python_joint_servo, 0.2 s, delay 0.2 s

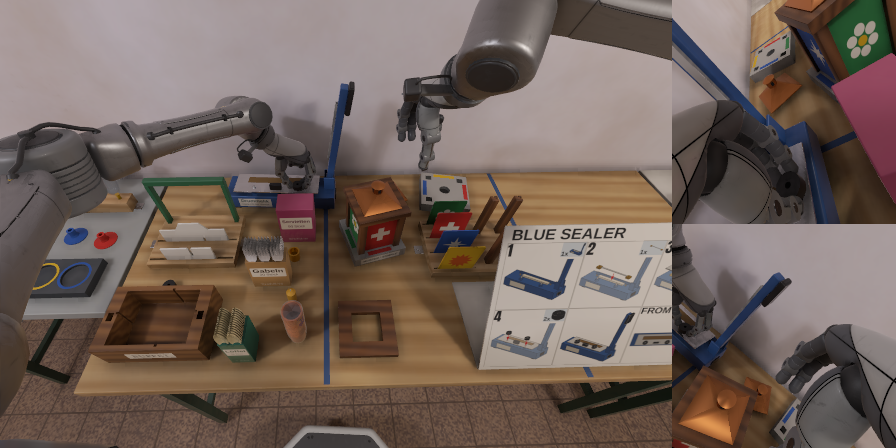R joints 85 61 -65 113 -111 76 -117, 583 -115 323, 0 0 -100, 98 19 0, 64, tips 12 11 134, 26 91 135, 7 91 136, -11 43 71. L joints 67 42 -71 73 103 -50 -41, 740 133 84, 0 1 -100, -26 97 1, 18, tips 16 -34 133, 26 -70 135, 7 -68 135, -11 -45 61. Torso joints 761. Base. Head 2 50. Camera 134 2 654, 63 3 -77, 4 -100 0
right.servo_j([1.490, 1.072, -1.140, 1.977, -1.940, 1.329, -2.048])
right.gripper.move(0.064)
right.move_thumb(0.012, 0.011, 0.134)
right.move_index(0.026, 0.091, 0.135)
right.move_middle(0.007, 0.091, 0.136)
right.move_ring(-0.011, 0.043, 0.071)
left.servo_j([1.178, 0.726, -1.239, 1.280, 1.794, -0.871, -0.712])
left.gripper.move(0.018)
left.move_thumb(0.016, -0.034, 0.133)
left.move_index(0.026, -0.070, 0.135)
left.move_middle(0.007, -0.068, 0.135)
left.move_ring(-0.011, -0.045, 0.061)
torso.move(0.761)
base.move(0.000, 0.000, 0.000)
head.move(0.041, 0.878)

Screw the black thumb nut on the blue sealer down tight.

right.servo_j([1.491, 1.073, -1.140, 1.980, -1.939, 1.331, -2.046])
right.move_thumb(0.012, 0.010, 0.134)
right.move_ring(-0.011, 0.043, 0.070)
left.servo_j([1.219, 0.547, -1.104, 0.893, 1.958, -1.288, -1.353])
left.gripper.move(0.020)
left.move_thumb(0.016, -0.033, 0.134)
left.move_index(0.026, -0.071, 0.136)
left.move_middle(0.007, -0.069, 0.135)
